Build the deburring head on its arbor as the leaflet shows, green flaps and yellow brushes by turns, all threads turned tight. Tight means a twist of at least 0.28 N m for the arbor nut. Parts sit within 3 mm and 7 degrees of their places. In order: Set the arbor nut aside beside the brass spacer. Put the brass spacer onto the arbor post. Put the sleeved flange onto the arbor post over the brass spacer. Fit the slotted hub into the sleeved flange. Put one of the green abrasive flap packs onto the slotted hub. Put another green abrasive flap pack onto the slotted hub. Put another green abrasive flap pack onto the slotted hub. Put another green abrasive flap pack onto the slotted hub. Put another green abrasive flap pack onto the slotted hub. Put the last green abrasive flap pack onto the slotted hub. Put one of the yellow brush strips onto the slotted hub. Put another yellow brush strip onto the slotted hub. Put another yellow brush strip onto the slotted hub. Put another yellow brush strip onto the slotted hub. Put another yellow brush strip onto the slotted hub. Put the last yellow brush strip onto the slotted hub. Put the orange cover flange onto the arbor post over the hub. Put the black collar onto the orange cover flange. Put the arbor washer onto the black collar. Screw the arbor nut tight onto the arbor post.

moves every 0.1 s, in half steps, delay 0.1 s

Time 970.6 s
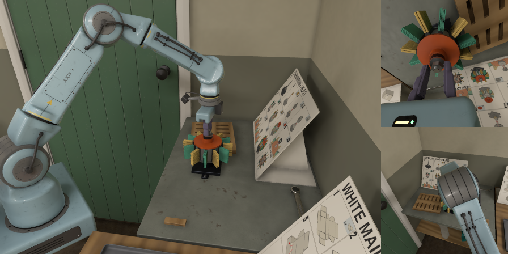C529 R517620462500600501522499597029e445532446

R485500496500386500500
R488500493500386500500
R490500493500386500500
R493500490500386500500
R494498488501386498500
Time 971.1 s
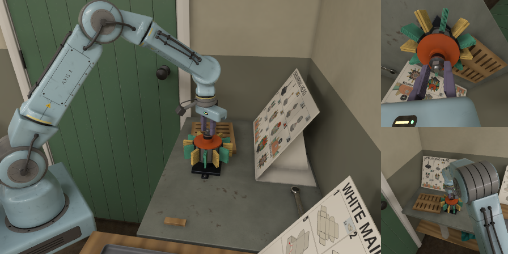C529 R514620461500600501425499567029e447528435

R495500486501386498500
R498500486500386500500
R503500487500388500500
R505500486500390500500
R509500489500392500500
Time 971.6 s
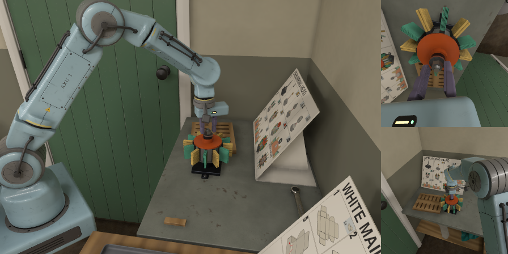C529 R513620457500600501406500467029e450526425

R510500490500392500500e515504474
R510500493500392500500
R511500496500392500497
R511502499500404500500
R509502502500422500494e522514471
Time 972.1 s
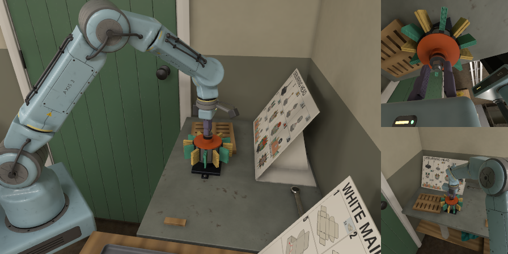C529 R516619455500600501479501402029e455528417

R506500505500450500500e521514473
R502500504502480501471e513508483
R499500504
R500502503500500500500
hold
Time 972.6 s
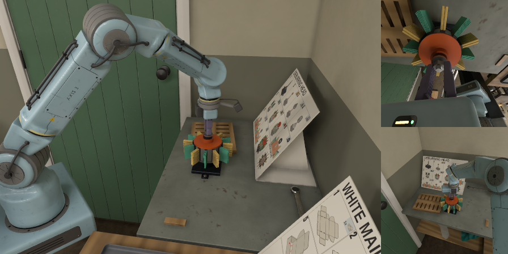C529 R517619456500600502518502402019e459530412

hold
hold
hold
hold
R498500499500526500500
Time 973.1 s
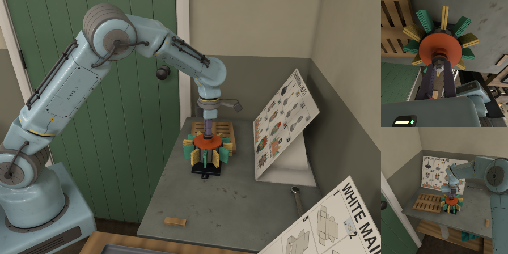C529 R517619456500600502518502402018e459530412

R496500499500556500500
R494500501500582500500
R493500502500600500500
R492500504500608500500
R494500505500610500500
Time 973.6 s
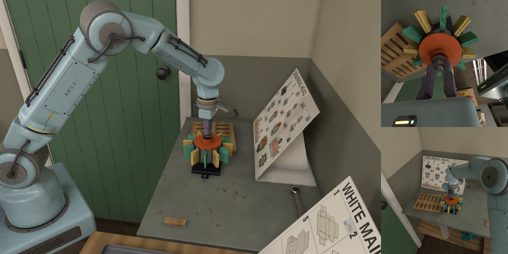C529 R515620456500600502453502411018e456528416

R495500506500608500500
R497500508500608500500
R497500508500612500500
R498500509500612500500
R501500508500612500500
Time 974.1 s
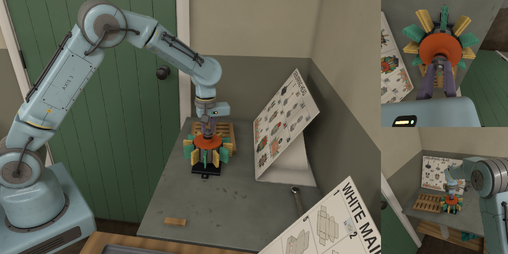C529 R514620458500600502400500495018e452527424

R503500510499614502500
R504500508499614502500
R505500506500614500500
R506502505500614500500
R508502503500614500500
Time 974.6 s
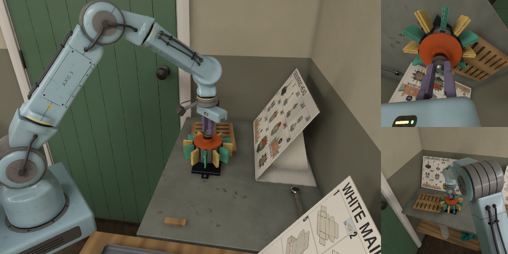C529 R515620460500600501447499585018e448528433

R509502502500616500500
R508502499500614500500
R508502499500614500500
R508502496500616500500
R506502495502614501500
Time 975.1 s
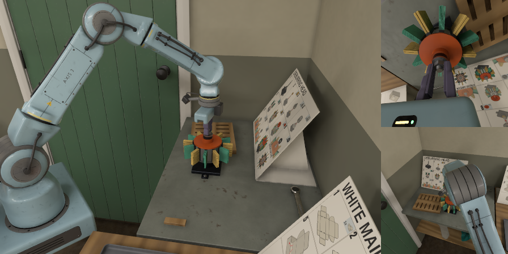C529 R517620460500600500550499587018e446531443

R505502494502612501500
R503502492500614500500e490522543
R502502491500616500500e487524546
R500502493500614500500
R499502492500614500500
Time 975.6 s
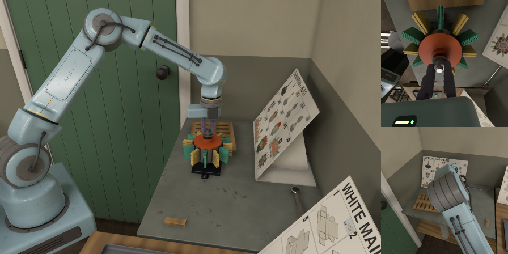C529 R519621458500600500600500498018e443536454

R496502492500614500500
R495502494500612500500
R494502495500612500500
R492502497500614500500
R491502498500616500500
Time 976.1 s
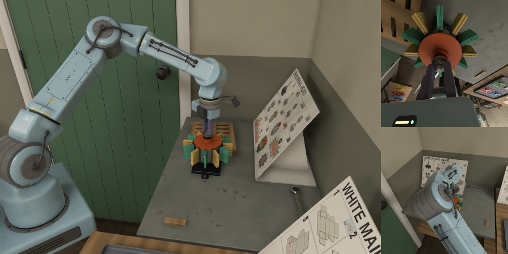C529 R517621456500600500547500412018e440543465

R490502500500614500500
R492502501500614500500
R492502504500612500500
R493502502500598500500e496568548
R495502504500578500500e501584548
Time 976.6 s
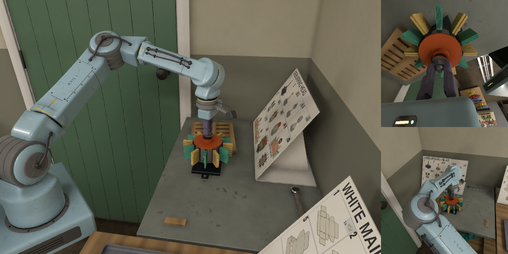C529 R515621456499600500446500416018e437555477

R496502502500548500500e503568535
R499502502500518500500
hold
hold
R500502500500500500511
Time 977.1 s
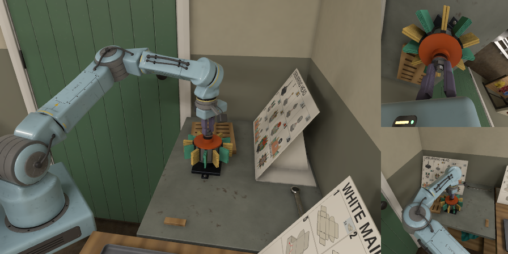C529 R515621456499600500424499435018e437567484

hold
hold
hold
R500502500500498500500
R497500498500492500500e499504502
R496500495500482500500e498506503
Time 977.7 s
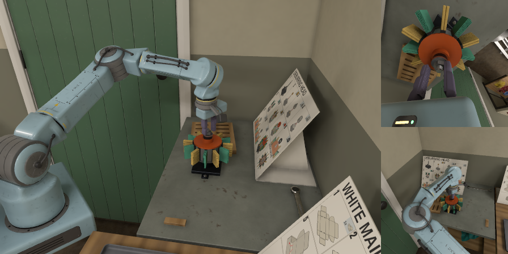C529 R515621456499600500424499435029e437567484

R499500494500468500500
R503500492500448500500e502482491
R508500493500418500500
R511500496500398500500
R512498497500394500500
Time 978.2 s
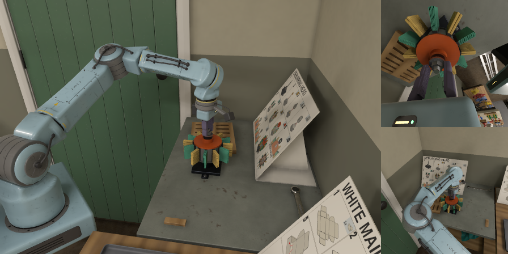C529 R515622454499600500457499410029e437564482

R512498497500396500500e508440456
R513500503500394500500e509442452
R514498505500390500500e510452455
R511500509500386500500e510458457
R510498510500384500500e512460459
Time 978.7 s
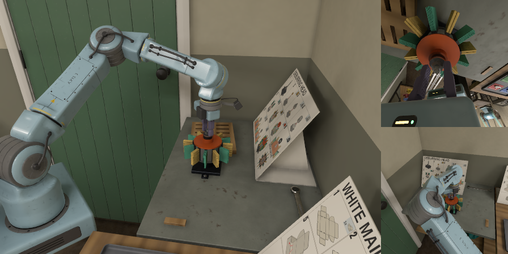C529 R518621455499600499553500415029e440549470

R507498510500384500500e512464459
R505500514502386501500e512468459
R501500516502384501500e509472459
R497500513500386500500
R495500514500386500500
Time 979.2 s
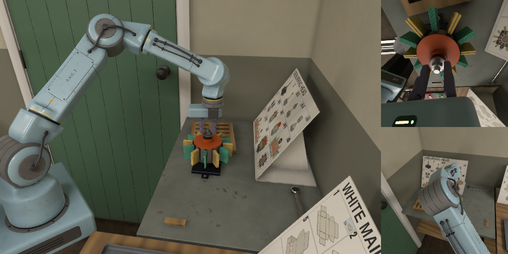C529 R520621458500600500600500508029e443540459

R494500511500386500500
R491500508500384500500
R487500507500384500500
R486498505500386500500
R488500503500386500500
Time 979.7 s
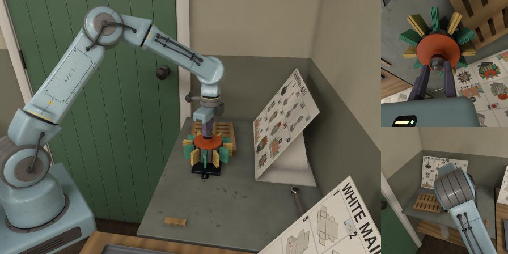C529 R518621461500600501540500592029e445533448

R486500499500386500500
R485500496500384500500
R488500493500384500500
R492500491500388500497
R495500491500404500500
